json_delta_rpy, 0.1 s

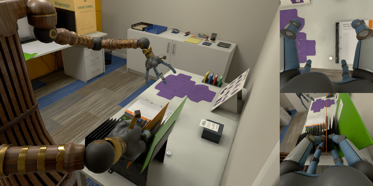R 818 -112 355, 10 88 -46, 51 -44 -74, 7, tips 0 -13 179, 14 0 180, 1 13 180, -13 -1 180. L 720 608 238, 54 0 -84, 44 -86 28, 195, tips 0 110 179, 110 0 179, 0 -110 179, -110 0 179. Base. Camera 988 -654 896, -27 81 -53, 93 35 6

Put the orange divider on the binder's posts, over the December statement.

{"right": {"position": {"x": 0.2, "y": 0.1, "z": 0.7}, "grip": 0.00, "thumb": {"thumb_x": 0.0, "thumb_y": 8.2, "thumb_z": -6.4}, "index": {"index_x": -11.7, "index_y": 0.1, "index_z": -10.6}, "middle": {"middle_x": -0.8, "middle_y": -12.2, "middle_z": -10.3}, "ring": {"ring_x": 12.5, "ring_y": -0.1, "ring_z": -10.0}}}
